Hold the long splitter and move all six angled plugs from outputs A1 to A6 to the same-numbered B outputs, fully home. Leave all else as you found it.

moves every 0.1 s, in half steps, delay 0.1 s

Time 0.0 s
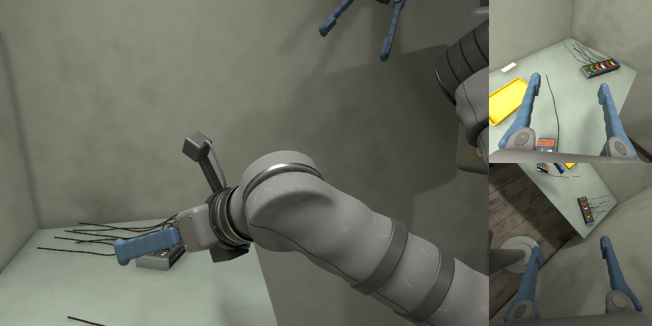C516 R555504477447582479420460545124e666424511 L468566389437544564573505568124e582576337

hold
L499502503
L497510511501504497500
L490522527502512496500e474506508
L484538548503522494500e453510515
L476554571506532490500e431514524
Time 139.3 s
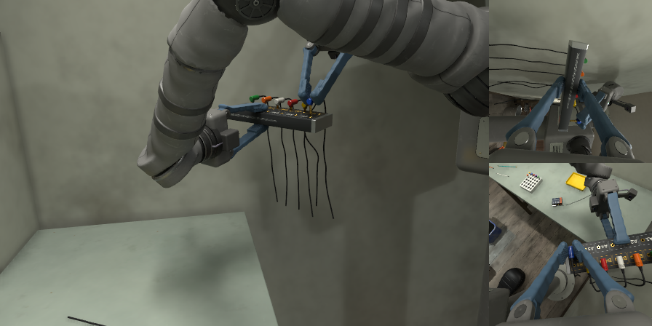C516 R529527448460577449421500562009e625434494 L507537467563490577498401488024e503483374

L491508489498502497500
L486510480
L481508474495502496500
L479506471494502494500
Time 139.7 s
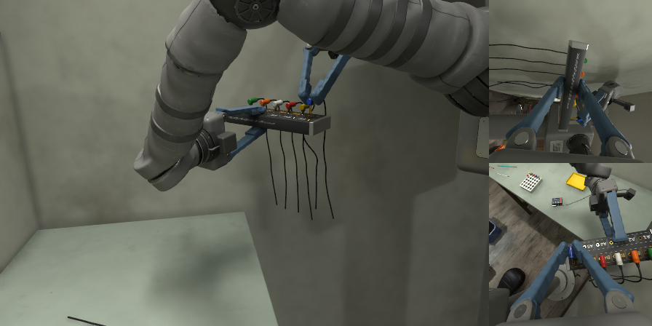C516 R529527448460577449421500562009e625434494 L506538466564490577497401489024e503484374

L480500472
L483498478495500496500
L488496486
hold
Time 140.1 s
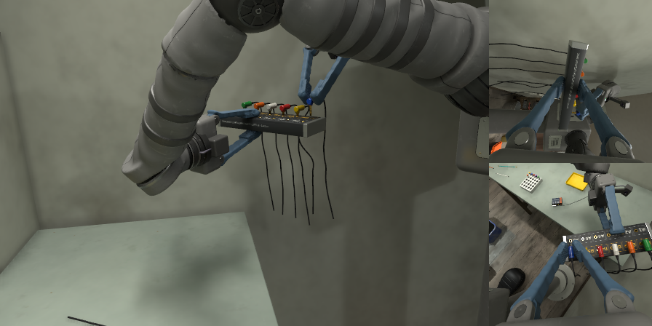C516 R529527448460576449421500562009e625434494 L502538461564491577495400492024e503485372

hold
hold
hold
hold
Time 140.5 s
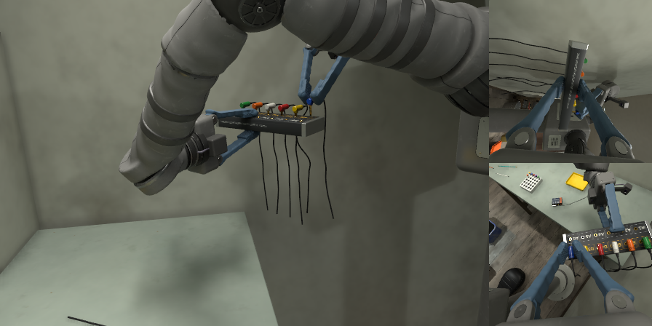C516 R529527448460577449421500562009e625434494 L502538461563491577495400493024e504484371

hold
hold
hold
hold
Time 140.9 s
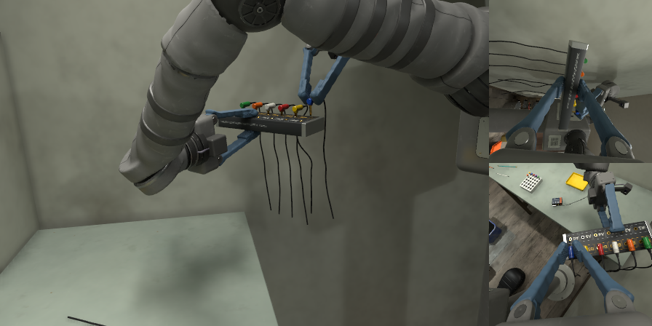C516 R529527448460577449421500562009e625434494 L502538461563491577495400493024e504484371

hold
hold
L503496501502500496500
L503494501504500495500
L503492501
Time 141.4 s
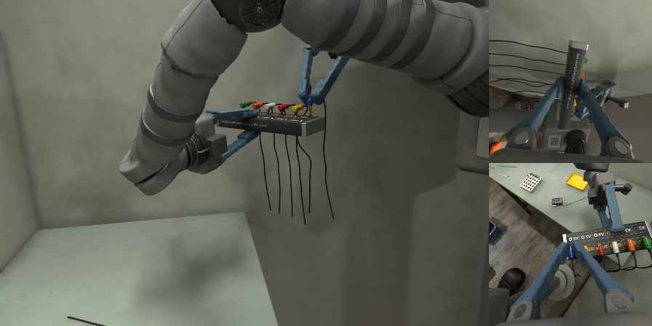C516 R529527448460577449421500562009e625434494 L502538461563491577495400492024e504485371

L500490500
L500488500
L500488500
L501492502501500497500
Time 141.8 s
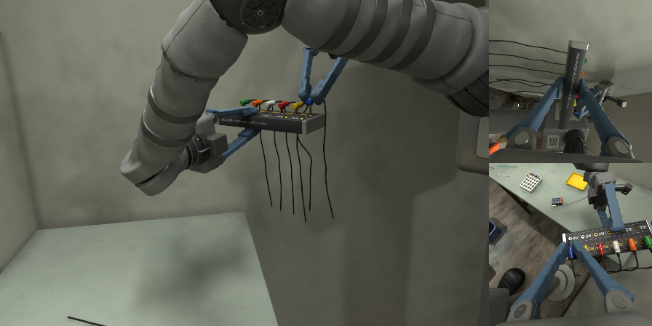C516 R529527448460577449421500562009e625434494 L502537461563489577494401491024e504485371

hold
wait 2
L500496500501500497500
L500494500500500496500
L500492500
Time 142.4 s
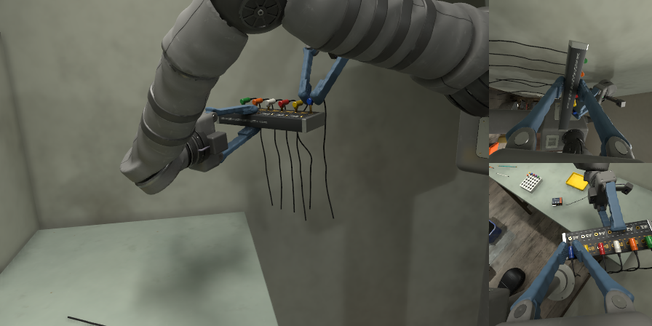C516 R529527448460577449421500562009e625434494 L502536461563489577493401491024e504485370

L500490500501500493500
L500490500
L500490500500500491500
L500490500
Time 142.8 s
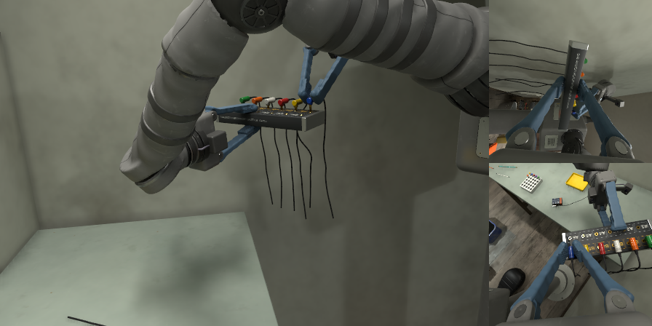C516 R529527448460576449421500562009e625434494 L502536461563488577492401491024e504485370

L500490500500500491500
hold
L500492500500500491500
R500506500500500500500
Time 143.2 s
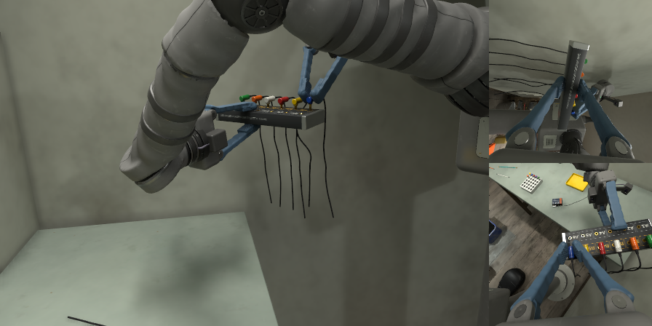C516 R529526448460576449421500562009e625433494 L502535461563487577491401490024e504485370

hold
hold
hold
hold
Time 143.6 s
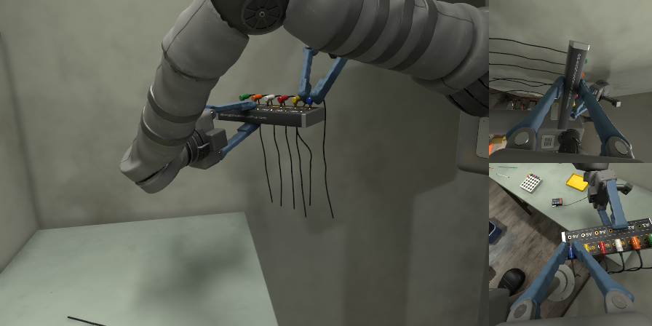C516 R529527448460576449421500562009e625434494 L502534461563486577489401491024e504485370

L503504501
L503508501
L503510501
hold
L500502500499500498500
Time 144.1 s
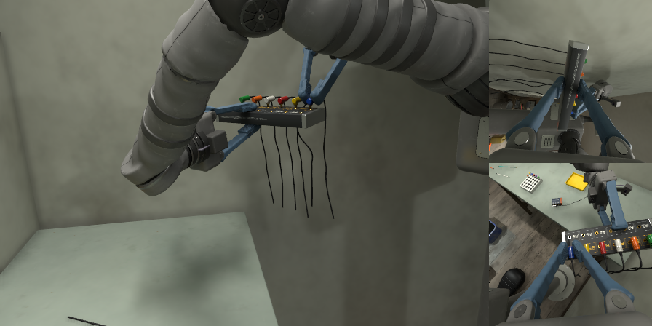C516 R529527448460576449421500562009e625434494 L502535461563486576488401491024e504486370

R500498500501500502511 L500500500
hold
hold
R500498500500500500500
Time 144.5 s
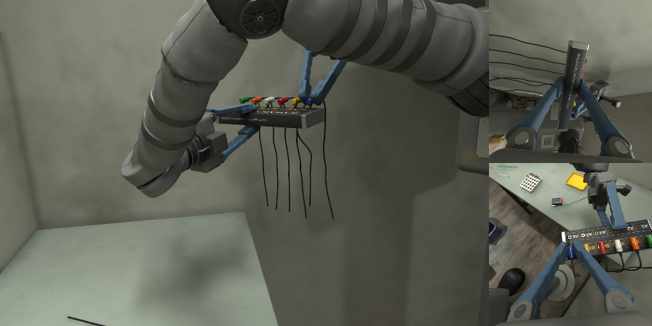C516 R529527448460576449421500562009e625434494 L502536461563486576488401491024e504486370

hold
hold
hold
hold
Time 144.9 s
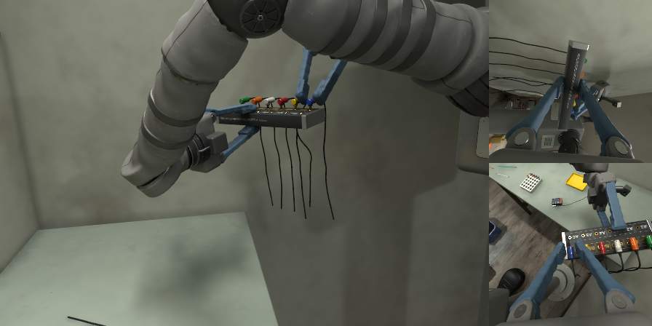C516 R529527448460576449421500562020e625434494 L502536461563486576488401491024e504486370

hold
hold
L500506500500500500500
L500514500
